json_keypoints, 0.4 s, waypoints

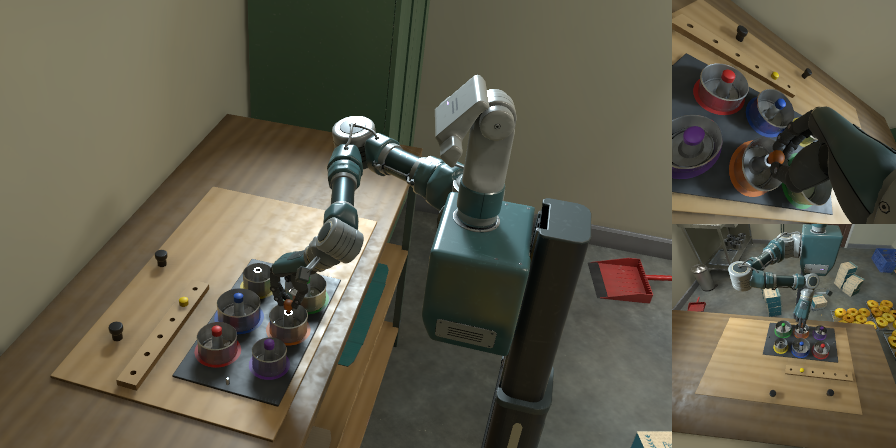R 409 -39 98, 2 -1 -100, 97 -24 2, 12, tips 16 29 124, 24 57 126, 6 55 124, -10 43 56, -22 42 51. Base. Camera 20 1081 1135, 21 -79 -58, -96 -28 4
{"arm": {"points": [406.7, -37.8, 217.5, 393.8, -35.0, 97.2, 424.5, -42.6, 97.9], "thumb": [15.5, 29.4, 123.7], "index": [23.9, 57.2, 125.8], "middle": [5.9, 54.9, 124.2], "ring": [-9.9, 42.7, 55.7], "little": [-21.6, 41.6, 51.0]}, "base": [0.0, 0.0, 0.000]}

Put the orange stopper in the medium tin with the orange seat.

{"arm": {"points": [405.8, -37.2, 198.6, 399.2, -36.5, 78.4, 418.6, -41.3, 79.0], "thumb": [17.6, 45.2, 118.8], "index": [20.8, 44.5, 120.8], "middle": [5.8, 49.5, 121.4], "ring": [-10.0, 42.4, 55.7], "little": [-21.3, 41.6, 51.1]}, "base": [-0.1, 0.0, 0.000]}
